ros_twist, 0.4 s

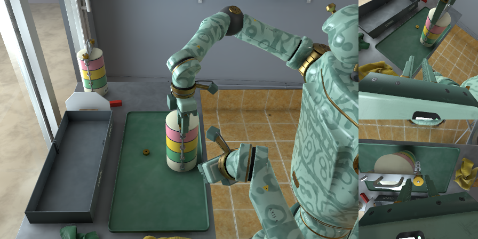R 516 -87 241, 0 0 -100, -27 96 0, 34. L 457 102 261, 34 -62 -71, -88 -48 0, 22. Base. Camera 545 688 906, -2 -77 -64, -100 2 0

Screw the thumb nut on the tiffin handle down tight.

right_twist: {linear: {x: -0.001, y: 0.002, z: -0.002}, angular: {x: -0.02, y: 0.01, z: -0.06}}
right_gripper: {position: 0.000}
left_twist: {linear: {x: 0.000, y: 0.000, z: 0.000}, angular: {x: 0.00, y: 0.00, z: 0.00}}
left_gripper: {position: 0.022}
cmd_vel: {linear: {x: 0.000, y: 0.000}, angular: {z: 0.000}}
